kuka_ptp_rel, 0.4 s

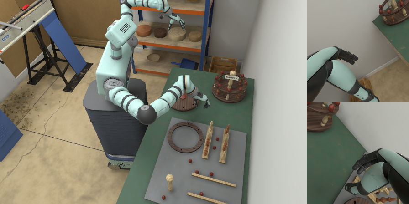R joints 99 72 -79 111 92 -88 102, 560 -213 1006, 0 0 -100, 98 -17 0, 30, tips 13 18 105, 20 61 105, 5 61 105. L joints 62 127 -30 123 131 -74 52, 401 369 1147, 0 0 -100, -100 0 0, 81, tips 13 10 103, 18 -89 104, 3 -90 105. Torso joints 206. Base. Camera 452 -1070 2014, -12 65 -75, 99 10 -8

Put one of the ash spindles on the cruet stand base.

R: PTP_REL {A1 -4.65, A2 3.36, A3 3.47, A4 -13.17, A5 0.62, A6 9.54, A7 -21.90}
R: GRIP(18.5)
R: SET_thumb({thumb_x 0.1, thumb_y 4.5, thumb_z -0.4})
R: SET_index({index_x 0.0, index_y -2.3, index_z 0.0})
R: SET_middle({middle_x 0.0, middle_y -2.4, middle_z -0.5})
